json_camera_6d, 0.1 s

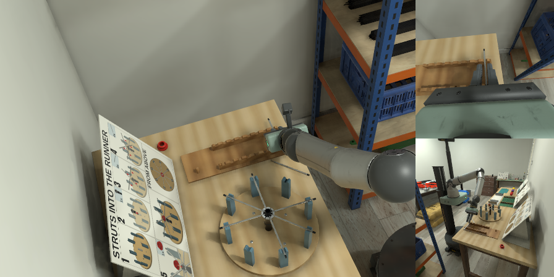R 200 -20 1576, -13 -18 97, 96 -28 8, 11. Base. Camera 1313, -11 -61 -79
{"arm": {"position": [0.200, -0.020, 1.576], "rotation": [-0.259, -0.942, -0.212, 0.957, -0.281, 0.077], "gripper": 0.011}, "base": [0.000, 0.000, 0.000]}

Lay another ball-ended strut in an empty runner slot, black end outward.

{"arm": {"position": [0.199, -0.020, 1.594], "rotation": [-0.259, -0.943, -0.211, 0.955, -0.282, 0.090], "gripper": 0.011}, "base": [0.000, 0.000, 0.000]}
